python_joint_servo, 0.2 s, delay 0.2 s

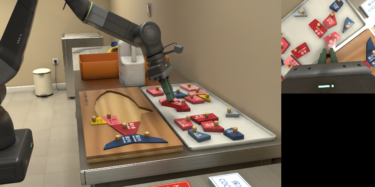R joints -2 38 79 -17 46 44, 668 -85 97, 31 -19 -93, -53 -85 0, 12. Torso joints 450. Base. Camera 372 -1033 417, 19 94 -30, 98 -20 -2
arm.servo_j([-0.038, 0.672, 1.374, -0.291, 0.799, 0.763])
arm.gripper.move(0.012)
torso.move(0.450)
base.move(0.000, 0.000, 0.000)

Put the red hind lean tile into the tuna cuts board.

arm.servo_j([-0.150, 0.534, 1.647, -0.461, 0.892, 1.527])
arm.gripper.move(0.000)
